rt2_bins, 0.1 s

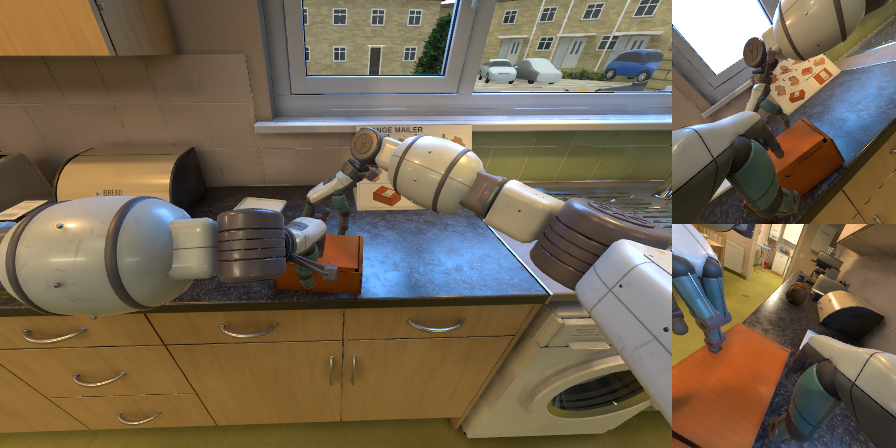R 815 30 71, -14 1 -99, 6 100 0, 45, tips 22 13 153, 21 103 154, 8 54 93. L 642 47 100, 25 -5 -97, -94 22 -25, 38, tips 21 -18 153, 21 -98 154, 9 -54 93. Base. Head 0 34. Camera 228 0 490, 83 0 -56, 0 -100 0

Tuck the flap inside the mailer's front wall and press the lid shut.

0 128 128 128 128 128 128 158 128 128 128 128 128 128 128 128 128 128 128 125 128 128 128 174 128 128 128 128 128 128 128 128 128 128 128 128 128 128
